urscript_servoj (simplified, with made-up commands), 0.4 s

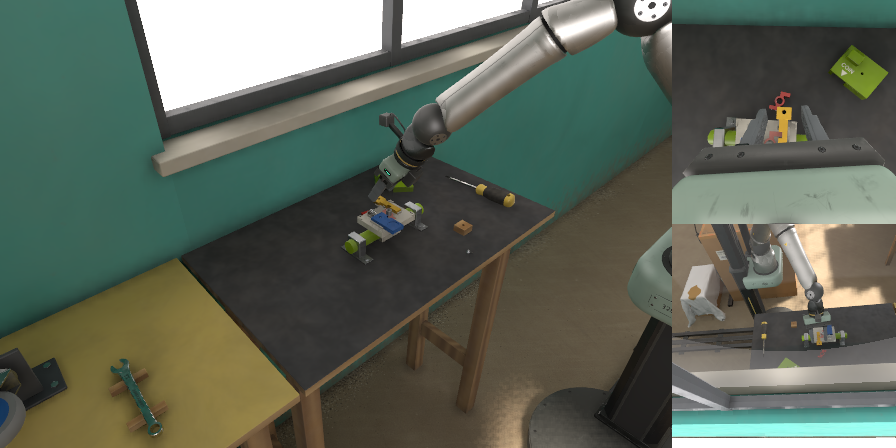R joints 61 35 2 99 -40 22 57, 327 -575 955, 6 -52 -85, -99 -13 1, 49. Torso joints 528. Camera 975 65 1513, -51 -64 -58, -77 64 -3
servoj([1.0658, 0.6113, 0.0423, 1.7257, -0.6921, 0.3775, 0.9969])
rq_move(142)
set_torso([0.528])

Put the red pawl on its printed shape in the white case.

servoj([1.5236, 0.7217, 0.5976, 1.5905, -0.5587, 0.6461, 0.1998])
